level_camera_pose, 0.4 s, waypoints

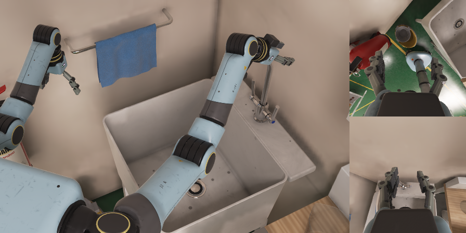R 323 927 1038, 66 57 49, 54 9 -83, 47. L -397 1135 1101, 0 100 0, 95 0 -32, 104. Camera 2196, 0 76 65, 100 1 0
R581732510566557549554509417047 L401784525500600500595500468104

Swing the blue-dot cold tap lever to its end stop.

R581758510 L401812525499600499595500468104
